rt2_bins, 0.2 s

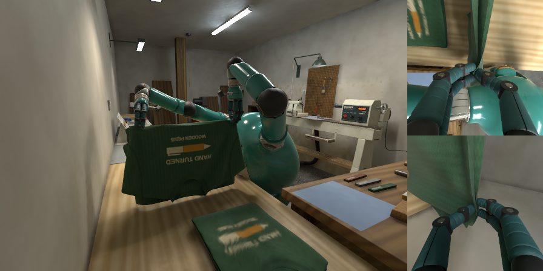R 670 163 349, 15 81 -56, -8 58 81, 0, tips 0 -7 145, 12 9 147, -12 10 147. L 261 170 352, 0 -1 -100, 0 -100 1, 0, tips 0 7 145, 12 -7 146, -12 -7 146. Base. Camera 712 940 474, -36 -91 -21, -93 37 0

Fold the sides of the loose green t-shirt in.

0 129 125 125 128 130 128 255 128 128 128 128 128 128 128 128 128 129 125 125 128 128 128 255 128 128 128 128 128 128 128 128 128 128 128 128
